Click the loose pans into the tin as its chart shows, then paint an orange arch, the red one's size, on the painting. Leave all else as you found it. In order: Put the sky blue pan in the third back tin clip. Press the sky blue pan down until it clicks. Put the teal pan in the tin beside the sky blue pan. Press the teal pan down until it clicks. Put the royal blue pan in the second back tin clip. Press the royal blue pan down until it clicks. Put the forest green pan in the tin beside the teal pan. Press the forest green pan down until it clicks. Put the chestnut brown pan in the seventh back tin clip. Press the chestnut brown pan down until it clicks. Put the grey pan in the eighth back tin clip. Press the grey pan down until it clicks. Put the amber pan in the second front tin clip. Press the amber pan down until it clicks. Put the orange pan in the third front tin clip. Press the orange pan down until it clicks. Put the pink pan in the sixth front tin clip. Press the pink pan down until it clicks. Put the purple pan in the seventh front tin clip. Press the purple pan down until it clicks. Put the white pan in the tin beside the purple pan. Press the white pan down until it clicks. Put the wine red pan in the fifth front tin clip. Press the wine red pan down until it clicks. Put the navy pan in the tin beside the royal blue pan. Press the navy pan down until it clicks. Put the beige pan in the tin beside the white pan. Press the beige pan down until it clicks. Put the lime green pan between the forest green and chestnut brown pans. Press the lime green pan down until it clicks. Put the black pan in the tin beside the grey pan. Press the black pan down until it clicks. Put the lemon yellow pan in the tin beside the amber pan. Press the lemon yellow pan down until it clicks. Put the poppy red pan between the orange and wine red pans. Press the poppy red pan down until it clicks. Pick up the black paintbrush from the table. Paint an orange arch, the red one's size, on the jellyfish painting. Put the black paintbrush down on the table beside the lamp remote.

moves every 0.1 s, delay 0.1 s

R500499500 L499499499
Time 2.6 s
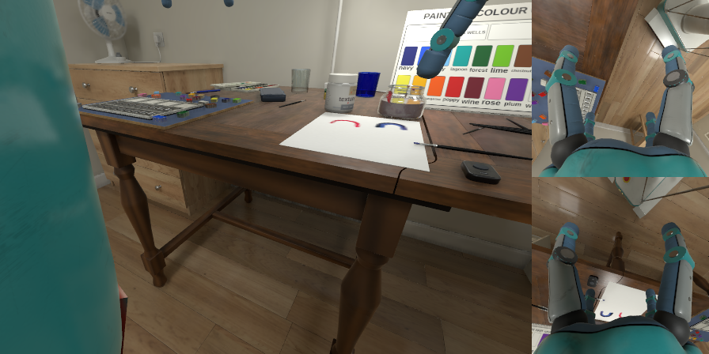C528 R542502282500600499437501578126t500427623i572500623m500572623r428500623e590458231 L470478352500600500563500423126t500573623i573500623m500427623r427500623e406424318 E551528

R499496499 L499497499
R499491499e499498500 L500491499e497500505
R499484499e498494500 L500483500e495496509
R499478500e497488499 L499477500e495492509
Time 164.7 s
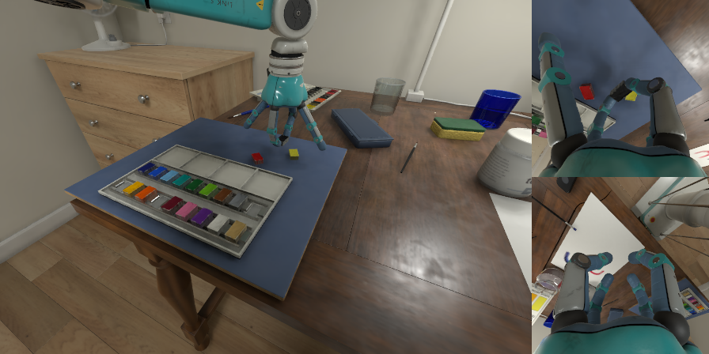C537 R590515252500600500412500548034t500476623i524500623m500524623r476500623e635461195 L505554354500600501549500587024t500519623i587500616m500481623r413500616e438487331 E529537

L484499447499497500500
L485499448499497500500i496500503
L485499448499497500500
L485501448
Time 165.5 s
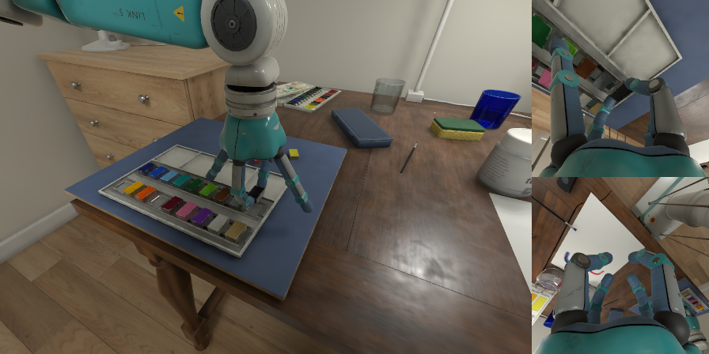C537 R590515252500600500412500548034t500476623i524500623m500524623r476500623e635461195 L494556315500600500542500591024t500519623i584500618m500481623r417500619e424491329 E529537

hold
hold
hold
L500502499500501500500
L501504499500502500500
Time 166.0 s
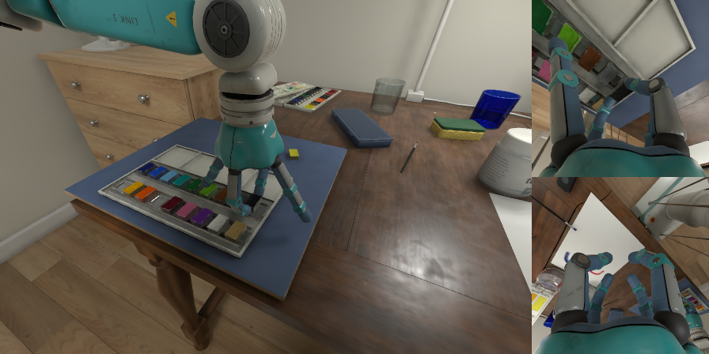C537 R590515252500600500412500548034t500476623i524500623m500524623r476500623e635461195 L493557314500600500542500591024t500519623i584500618m500481623r417500619e424492329 E529537

L501505499
L500504499t500493497m500510496
Lt500498499m500503499r499500500
Lt500501500i499500500m500499500
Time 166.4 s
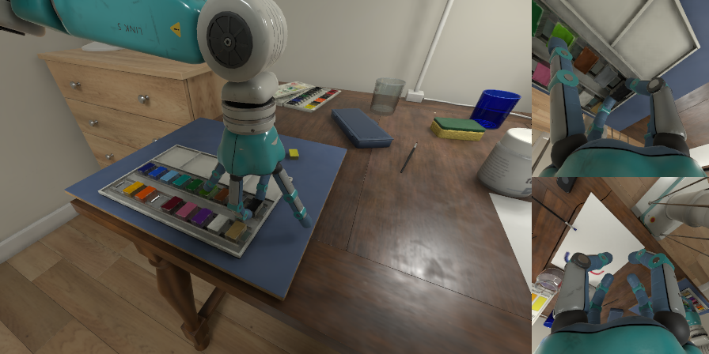C537 R590515252500600500412500548034t500476623i524500623m500524623r476500623e635461195 L494559314500600500544501590024t500519623i584500618m500481623r417500619e425493329 E529537

Lt500502500m500498500
Lt500503500m500496500
L500500500i501500499m500497500r501500501
Lr500500501
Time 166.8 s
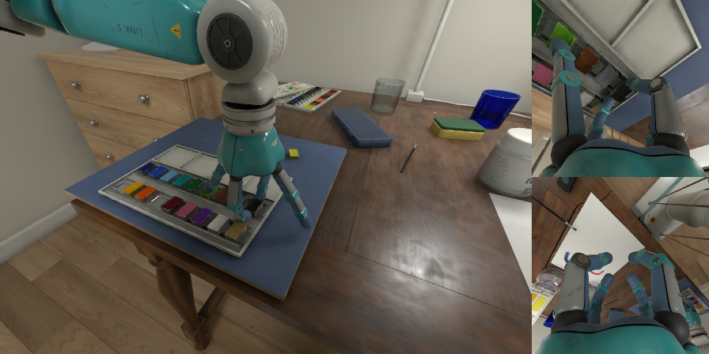C537 R590515252500600500412500548034t500476623i524500623m500524623r476500623e635461195 L494559314499600500544501590030t500522623i583500619m500479623r417500619e425493329 E529537

Li502500499
L500498499r499500500
L500491499i502500499
L500484502i502500499
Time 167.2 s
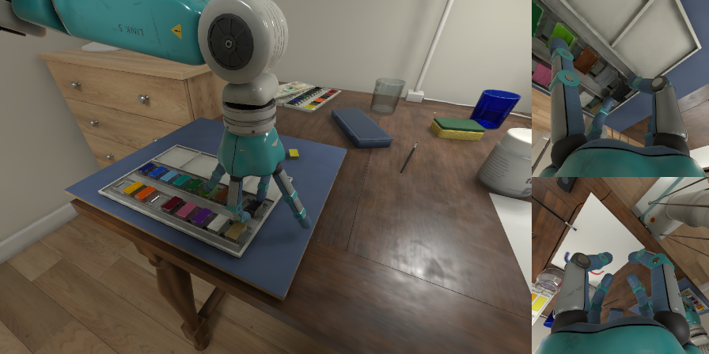C537 R590515252500600500412500548034t500476623i524500623m500524623r476500623e635461195 L494559314499600500544501590032t500523623i584500618m500477623r418500619e425492329 E529537

L504487511i505500496r494500496
L509495519m500499500r491500494
L507501514t500501500i509500493
L503504505i509500493r495500496
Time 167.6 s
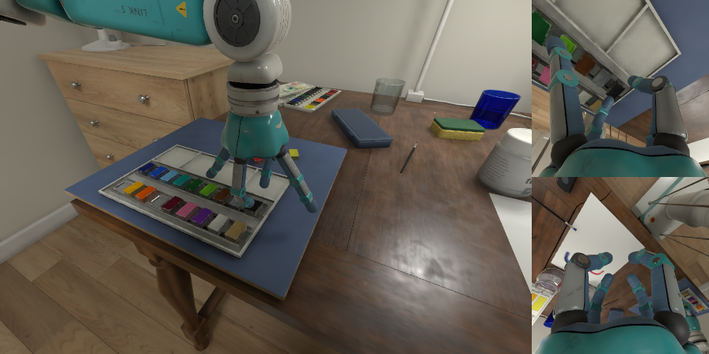C537 R590515252500600500412500548034t500476623i524500623m500524623r476500623e635461195 L496555319500600499543501590033t500523623i585500617m500477623r411500615e426490330 E529537

L500506500i507500494r497500497
L499507499r497500497
L499509499i503500497r496500497
L500511499i504500497m500499501r496500497
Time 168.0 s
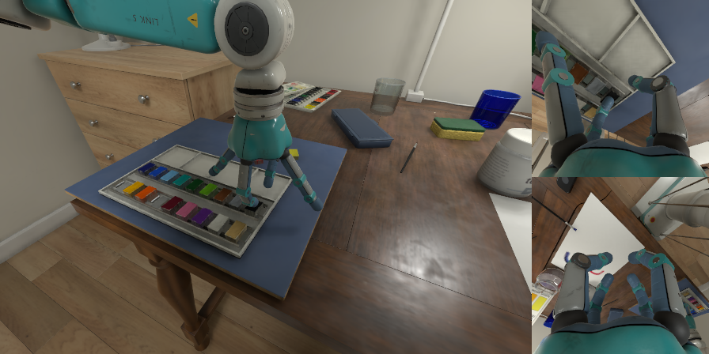C537 R590515252500600500412500548034t500476623i524500623m500524623r476500623e635461195 L496557320500600499544501590033t500524623i590500614m500478622r410500614e426492329 E529537

L500511500i504500497
Lm500497504r497500497
L500509501501500500500i503500497m500495506r497500497
Li503500497m500493507r497500497
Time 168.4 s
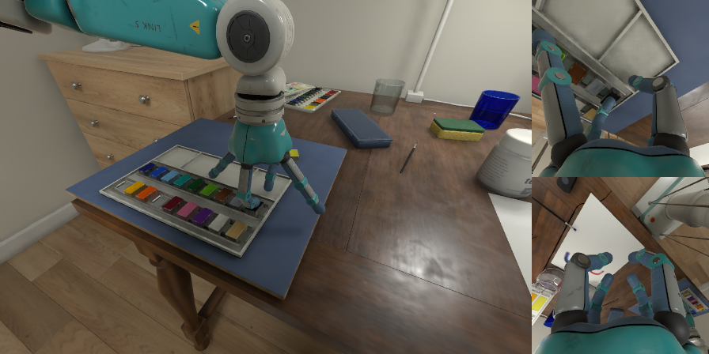C537 R590515252500600500412500548034t500476623i524500623m500524623r476500623e635462195 L496559320500600499544501590029t500524623i593500611m500481619r407500611e427493329 E529537

Lm500491508r498500498
Li502500498m500488508
Lm500485508
Lm500483509r498500498
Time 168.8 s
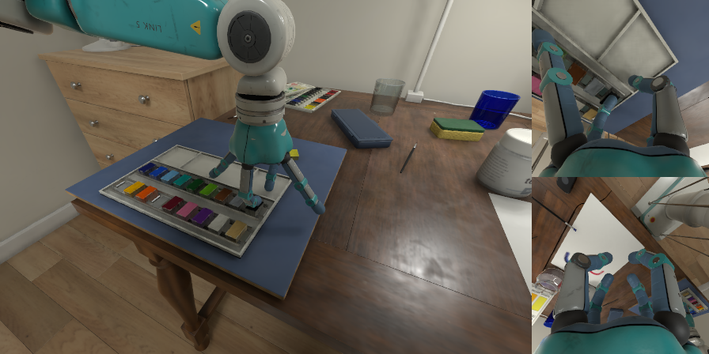C537 R590515252500600500412500548034t500476623i524500623m500524623r476500623e635462195 L497559320500600499544501590026t500524623i592500612m500484619r409500613e427492329 E529537

L498508500i502500498m500481509r498500498
Lm500479509r498500498
L498507500i504500496m500478508
L498500499m500476508r496500497
L496493496m500475508
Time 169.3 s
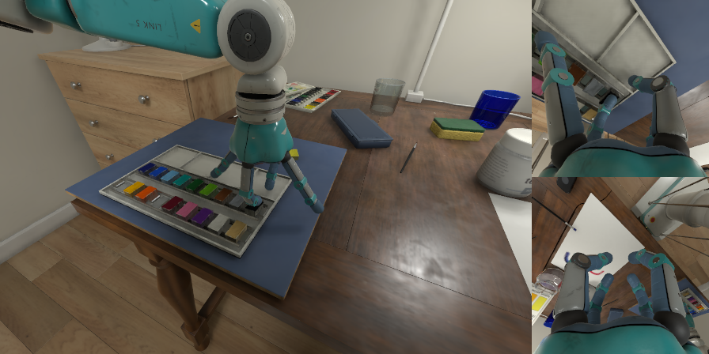C537 R590515252500600500412500548034t500476623i524500623m500524623r476500623e635462195 L497558320500600499544501590028t500524623i591500613m500483621r410500614e427492329 E529537

L491491485m500476506
L488493477r497500497
L491504483m500488501r497500497
L497510495m500507497r497500497
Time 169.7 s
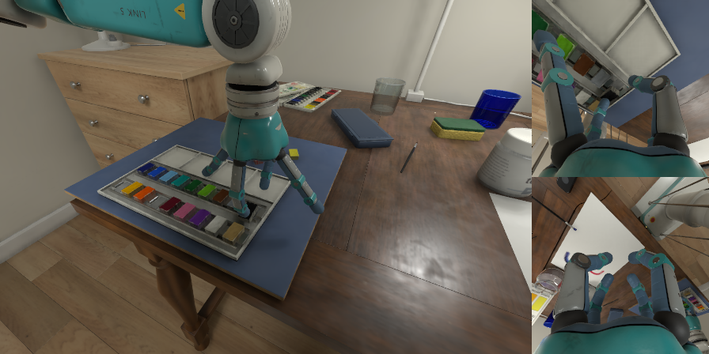C537 R590515252500600500412500548034t500476623i524500623m500524623r476500623e635461195 L494555314500600500544500590050t500524623i592500612m500460629r407500611e425492329 E529537

L500508500m500515495r498500498
L501507501m500518495
L502505504m500520495
L502504506m500522495r498500498
